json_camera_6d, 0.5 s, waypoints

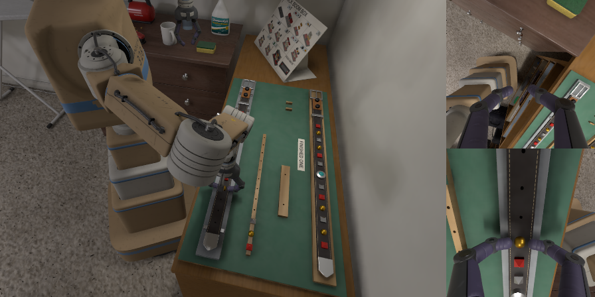R 0 134 846, -4 65 76, -98 -18 10, 24, tips 0 -21 130, 0 19 130. L -151 -457 1098, -5 65 76, 95 -21 24, 25, tips 0 21 146, 0 -20 147. Base. Camera 757, 4 -65 -76
{"right": {"position": [0.000, 0.134, 0.846], "rotation": [-0.208, 0.739, -0.641, -0.977, -0.184, 0.104], "gripper": 0.024, "thumb": [0.000, -0.021, 0.130], "index": [0.000, 0.019, 0.130]}, "left": {"position": [-0.151, -0.457, 1.098], "rotation": [-0.314, -0.732, 0.605, 0.948, -0.211, 0.237], "gripper": 0.025, "thumb": [0.000, 0.021, 0.146], "index": [0.000, -0.020, 0.147]}, "base": [0.000, 0.000, 0.000]}

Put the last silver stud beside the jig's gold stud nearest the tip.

{"right": {"position": [0.022, 0.139, 0.812], "rotation": [-0.208, 0.739, -0.641, -0.977, -0.184, 0.105], "gripper": 0.025, "thumb": [0.000, -0.021, 0.130], "index": [0.000, 0.020, 0.130]}, "left": {"position": [-0.151, -0.458, 1.098], "rotation": [-0.314, -0.731, 0.606, 0.948, -0.211, 0.237], "gripper": 0.025, "thumb": [0.000, 0.021, 0.146], "index": [0.000, -0.020, 0.147]}, "base": [0.000, 0.000, 0.000]}
